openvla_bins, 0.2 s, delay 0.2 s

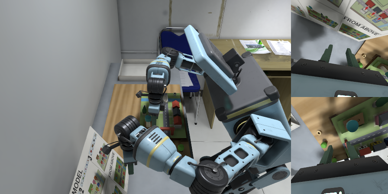R 48 115 1183, 1 80 60, 20 -59 78, 44. L -60 275 952, 1 80 60, -15 -59 79, 43. Base. Camera 952, -1 -80 -60

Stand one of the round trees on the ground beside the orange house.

129 155 121 128 128 128 101 128 128 128 128 128 128 101 128 128 128
